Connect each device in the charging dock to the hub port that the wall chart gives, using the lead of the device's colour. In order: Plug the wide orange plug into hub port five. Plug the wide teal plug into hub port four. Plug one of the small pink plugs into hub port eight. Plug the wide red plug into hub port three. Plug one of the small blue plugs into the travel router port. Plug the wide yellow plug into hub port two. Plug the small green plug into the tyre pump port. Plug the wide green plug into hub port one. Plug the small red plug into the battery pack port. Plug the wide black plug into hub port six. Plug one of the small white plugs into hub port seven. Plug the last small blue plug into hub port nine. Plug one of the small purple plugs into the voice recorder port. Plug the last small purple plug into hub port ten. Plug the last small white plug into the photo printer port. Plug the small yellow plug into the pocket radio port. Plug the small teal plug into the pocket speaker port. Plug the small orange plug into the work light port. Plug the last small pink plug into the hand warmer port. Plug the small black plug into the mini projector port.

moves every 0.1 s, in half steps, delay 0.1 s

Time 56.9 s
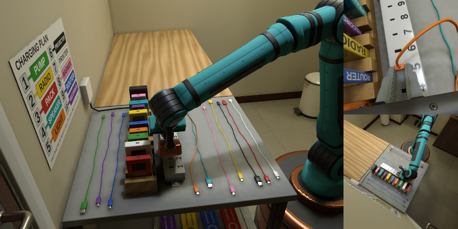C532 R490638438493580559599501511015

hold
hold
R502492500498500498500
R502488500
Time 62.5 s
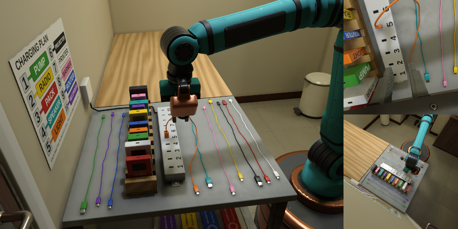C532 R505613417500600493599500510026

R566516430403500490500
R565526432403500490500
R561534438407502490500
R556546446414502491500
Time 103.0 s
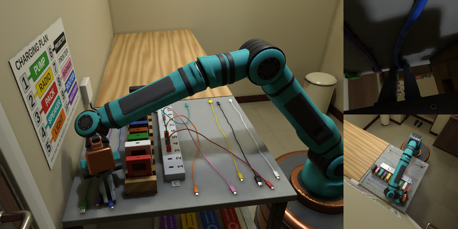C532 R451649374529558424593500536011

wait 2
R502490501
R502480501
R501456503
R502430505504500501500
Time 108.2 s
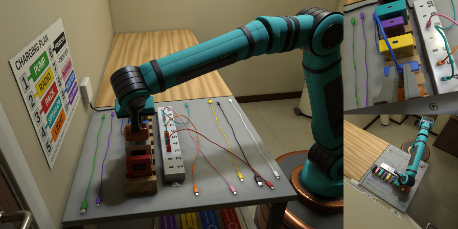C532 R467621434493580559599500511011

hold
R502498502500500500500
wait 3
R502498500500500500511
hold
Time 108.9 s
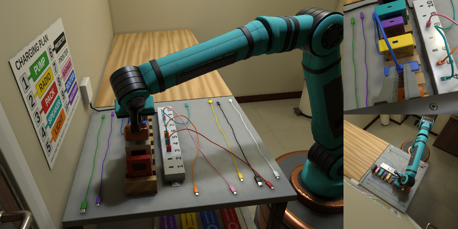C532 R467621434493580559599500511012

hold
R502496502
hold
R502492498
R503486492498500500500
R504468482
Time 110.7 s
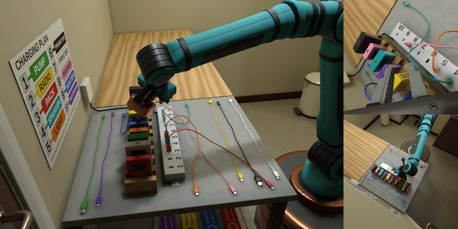C532 R487609449493576565572549451025

R576532581502570564500
R575532580502570564500
R575534580503568567500
R576534580502566566500
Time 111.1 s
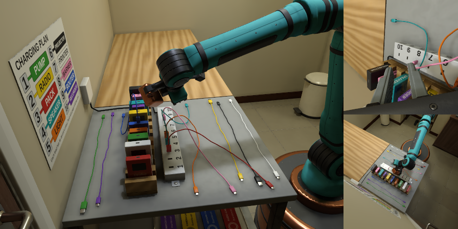C532 R498614461493572569529567432025

R575532581504566566500
R575532581503566567500
R575532579503564568500
R575532580501564569500
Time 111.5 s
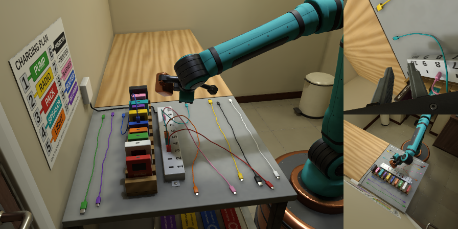C532 R509620474493569572478570432025

R574532580501562571500
R576532580502562572500
R576534580503562571500
R577532579503560572500
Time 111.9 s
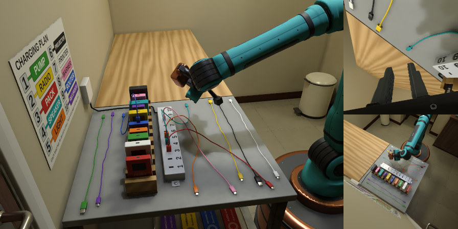C532 R521625486492565575433553447025

R575532579503560573500
R571536575501556569500
R565542568501550564500
R552548554501540551500
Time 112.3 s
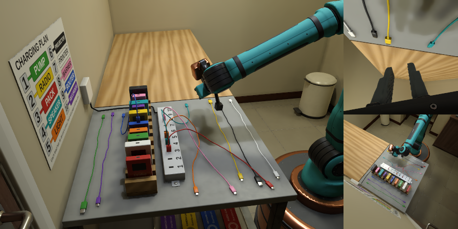C532 R532631499492561579406521474025

R538550538501528537500
R524544523502518523500
R513536510500508512500
R506522505
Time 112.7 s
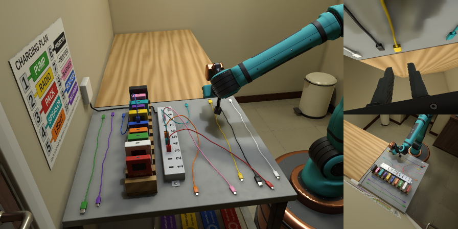C532 R538638505492559580401502489025

R502512500
R502502500500500500500
hold
hold
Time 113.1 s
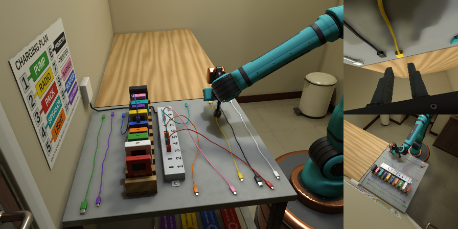C532 R538641505492559580401500490025

hold
hold
R502498498
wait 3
R501504506
R498510516500502500500
R497520530
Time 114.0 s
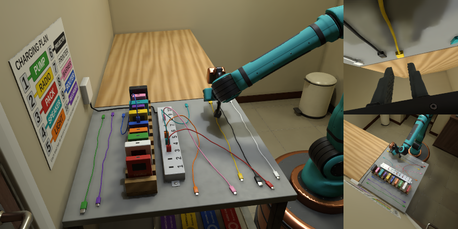C532 R538641506492559580401500490025

R496528540500504500500
R496534538
R497536530
R498530518
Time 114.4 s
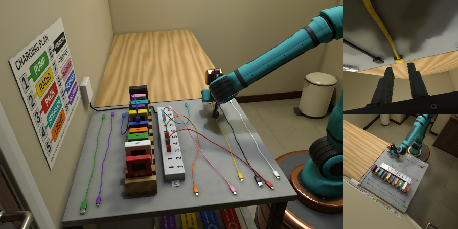C532 R537646511494559580400501492025

R501522508
hold
hold
hold
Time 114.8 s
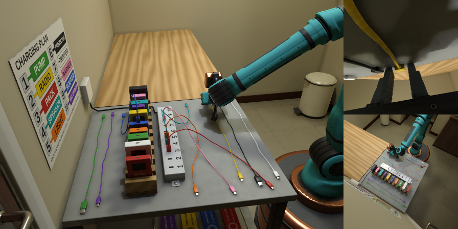C532 R537649512493559580400500492025

hold
R502500500500500500475
hold
hold
hold
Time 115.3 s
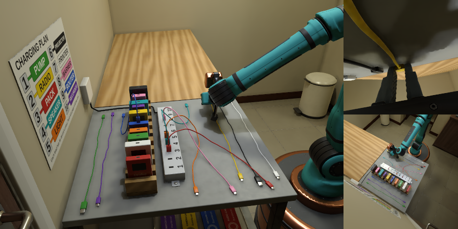C532 R537649512493559580400500492015

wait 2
R502492500
R500482498500500498500
R497460490501496492500
R492440477499488484500
R484420458498476472500
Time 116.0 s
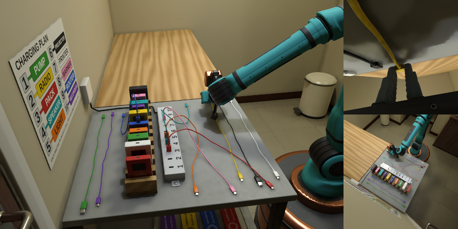C532 R537645511494559580401503490015

R476408437498466458500
R466406419497456445500
R460412407498450436500
R459426401497444431500
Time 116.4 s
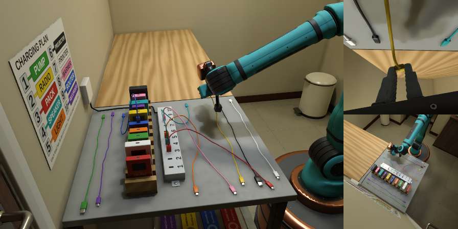C532 R532631500493562578409528470015

R458440398498442430500
R458452397498440429500
R457462396498438430500
R456466395497438432500
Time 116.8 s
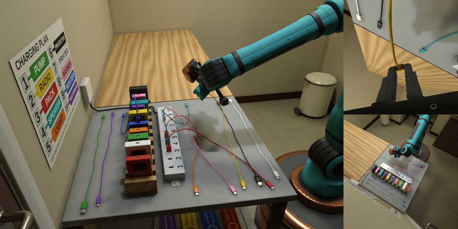C532 R525623484493565575440557445015

R457470396497436432500
R456470396498436434500
R456470396497436434500
R457470397497436434500
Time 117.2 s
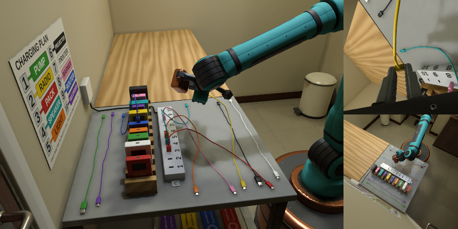C532 R518618468492569572485571431015

R457470397496434435500
R457470395498432436500
R457470395497432437500
R457472395499432439500
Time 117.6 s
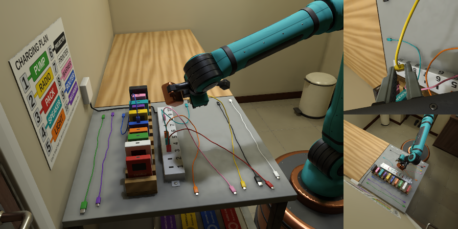C532 R511614452491573568535566434015

R456472398498432440500
R456476398498430442500
R457480399498430442500
R457486397500428442500
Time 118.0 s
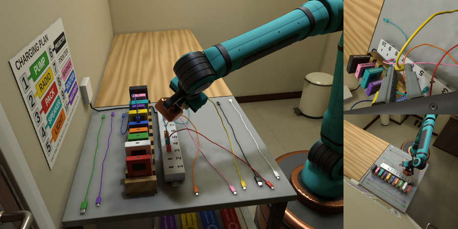C532 R504610436491576564575548454015

R457494398500428442500
R458508398499428445500
R459526402500430448500
R465550415499438455500
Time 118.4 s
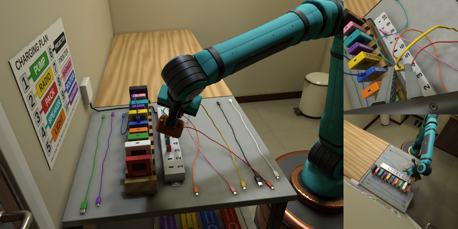C532 R497610419490579561597521489015

R472572431500450462500
R481588454499466474500
R489596474499480486500
R497588490499490494500
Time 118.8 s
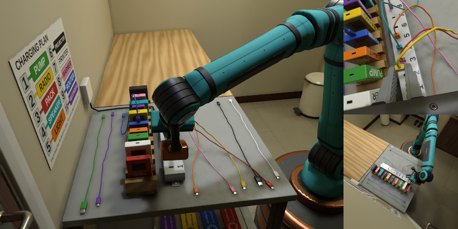C532 R493623410490580559599504511015

R500574498
R502552500
R502534500
R502518500
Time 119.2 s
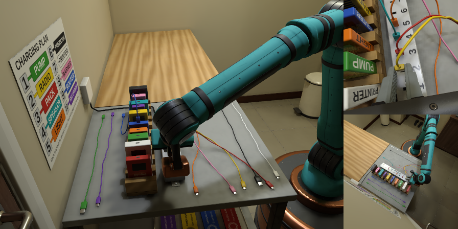C532 R493633409490581558599503513015

hold
R502500502
hold
hold
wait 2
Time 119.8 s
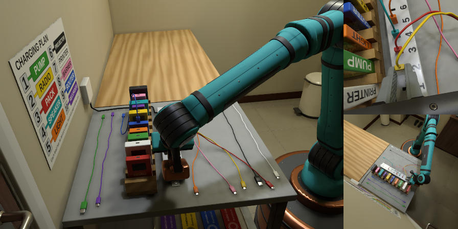C532 R493634409490581558599503513015

R501496504
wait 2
R501500504
R501504504
R501508504
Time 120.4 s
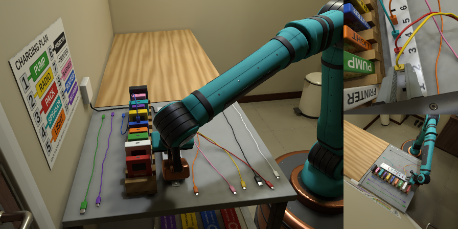C532 R493635410490581558599503513015

R502512502
R502512502
R502512502
R502512502
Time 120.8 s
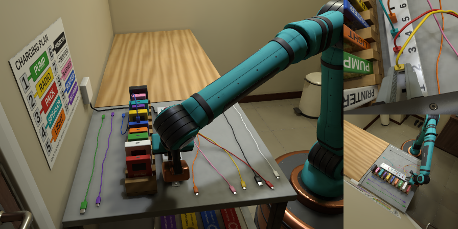C532 R493637410490581558599503513015

R502512502
R502514502
R501518504
R501524504
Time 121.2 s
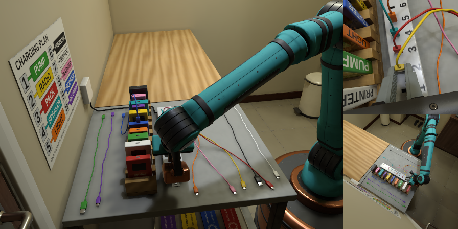C532 R493637410489580559599503513015

R501528504
R500498502500500500500
hold
R502486502
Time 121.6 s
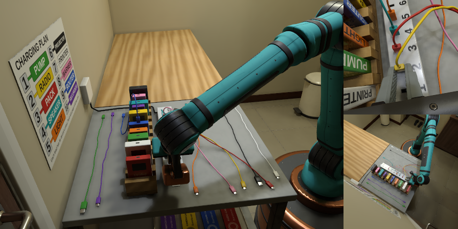C532 R493639410490580559599502513015

hold
hold
hold
R502492502498500500500
R502488502
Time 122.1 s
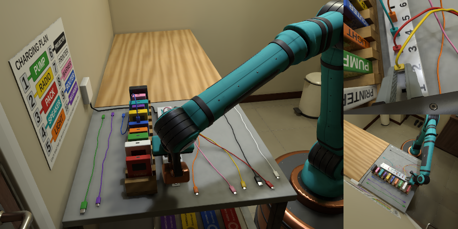C532 R493637410489580559599503513015

R502486502
R502488500
hold
hold
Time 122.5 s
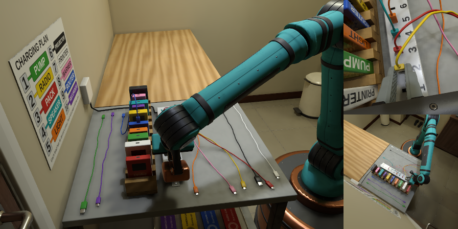C532 R493636410490581558599503513015

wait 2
R502500502
R502504502
R502508502498500498500
R500510502
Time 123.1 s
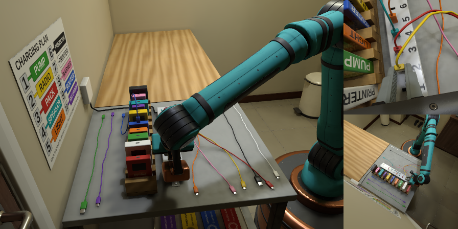C532 R493636410490581558599503513015

R500512502
R502512502
R502514502
R502518502
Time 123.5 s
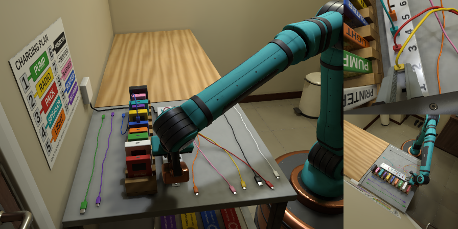C532 R493638410490581558599503513015

R502522502
R502518502
R502518502
hold
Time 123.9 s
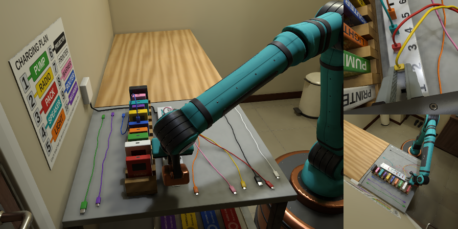C532 R493640410490580558599503513015

R502508502
R502500502
hold
R502498500
hold
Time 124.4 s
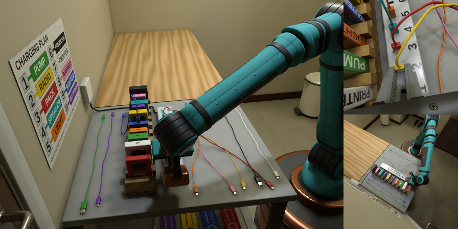C532 R493640410491581558599502513015

hold
R502498500500500502511
hold
hold
hold
